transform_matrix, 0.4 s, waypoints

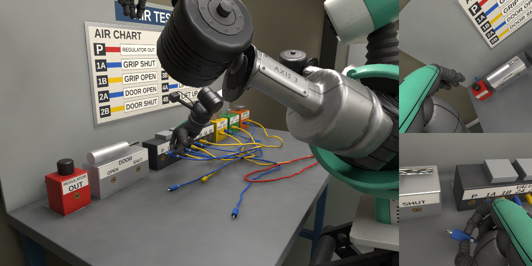R 600 38 83, 10 40 -91, 83 -53 -14, 1, tips 18 35 106, 19 58 108, 7 45 63, -10 42 56, -22 41 51. L 470 239 487, 0 0 -100, -100 0 0, 96, tips 15 12 123, 21 -106 124, 4 -106 125, -13 -107 122, -28 -104 102. Base. Camera 39 724 404, 54 -80 -27, -83 -56 0
right matrix: 0.545 0.833 0.099 0.600 0.744 -0.534 0.401 0.038 0.387 -0.145 -0.911 0.083; gripper: 0.001; thumb: 0.018 0.035 0.106; index: 0.019 0.058 0.108; middle: 0.007 0.045 0.063; ring: -0.010 0.042 0.056; little: -0.022 0.041 0.051
left matrix: -0.001 -1.000 -0.003 0.470 -1.000 0.001 0.000 0.239 0.000 0.003 -1.000 0.487; gripper: 0.096; thumb: 0.015 0.012 0.123; index: 0.021 -0.106 0.124; middle: 0.004 -0.106 0.125; ring: -0.013 -0.107 0.122; little: -0.028 -0.104 0.102
base: 0.000 0.000 0.000

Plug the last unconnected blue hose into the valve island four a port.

right matrix: 0.764 0.634 0.124 0.601 0.526 -0.722 0.450 -0.045 0.374 -0.278 -0.885 0.082; gripper: 0.000; thumb: 0.020 0.055 0.093; index: 0.024 0.036 0.090; ring: -0.010 0.043 0.056; little: -0.021 0.041 0.051
left matrix: 0.000 -1.000 -0.003 0.470 -1.000 0.000 0.000 0.239 0.000 0.003 -1.000 0.487
